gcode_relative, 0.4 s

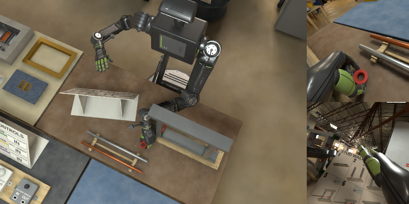R 332 -304 198, 45 67 -58, 58 27 77, 30, tips 56 104 74, 27 144 97, 4 154 102, -17 145 97, -39 121 88. L 631 63 22, 28 -18 -94, -51 -86 1, 25, tips 15 -18 124, 15 -73 125, 6 -44 74, -10 -40 66, -21 -39 59. Base. Camera 958 286 1710, -33 -16 -93, -43 90 0

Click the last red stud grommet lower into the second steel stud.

T1 G91 G1 X0.0 Y0.0 Z0.0 A0.0 B0.0 C0.0 S29.5
T2 G91 G1 X0.0 Y0.0 Z0.0 A0.0 B0.0 C0.0 S8.0
T2 M100 (thumb) 1.1 -7.1 -1.8
T2 M100 (index) 1.7 7.0 -1.7
T2 M100 (middle) 0.0 0.0 -3.1
T2 M100 (ring) 0.1 0.0 -2.5
T2 M100 (little) -0.2 0.2 -2.6
